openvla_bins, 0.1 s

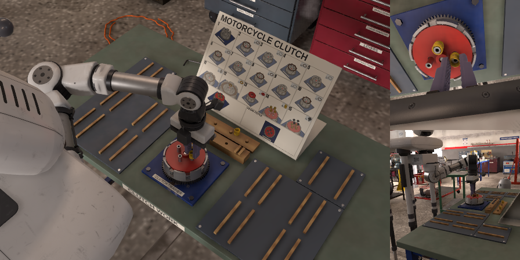R -8 59 1176, -1 65 76, 79 47 -40, 17. Base. Camera 1026, 0 -65 -76

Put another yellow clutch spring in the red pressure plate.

128 130 130 128 128 128 0 128 128 128
